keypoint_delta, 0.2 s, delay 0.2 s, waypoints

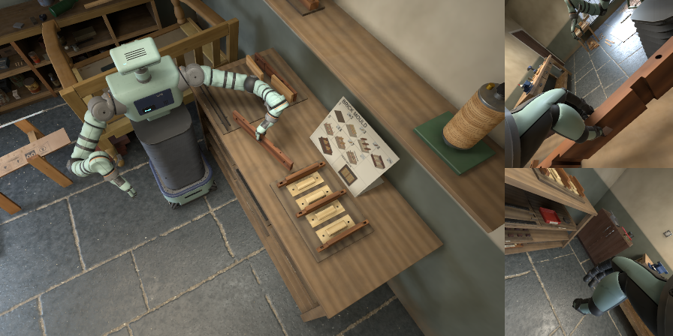R -560 1244 585, 0 100 -1, 75 0 -67, 32, tips 13 17 104, 18 62 105, 3 62 105. L 44 1222 881, 0 100 1, 71 -1 70, 15, tips 12 -24 105, 19 -51 106, 3 -52 105. Base. Camera 1388, 0 87 50, 100 0 0

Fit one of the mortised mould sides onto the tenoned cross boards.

R499500501503499496497499503t500500500i501501500 L479496437495500483509500513t502480494i498514495m500505498 B499500500
